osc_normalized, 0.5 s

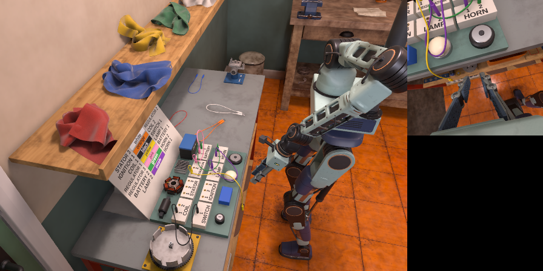R 274 276 790, 46 -1 -89, 0 -100 1, 30. Base. Camera 244 1104 1721, 21 -72 -66, -97 -25 -3

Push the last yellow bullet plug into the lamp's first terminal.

[0.004, 0.149, -0.070, 0.000, 0.000, 0.000, 0.42, 0.000, 0.000, 0.000]
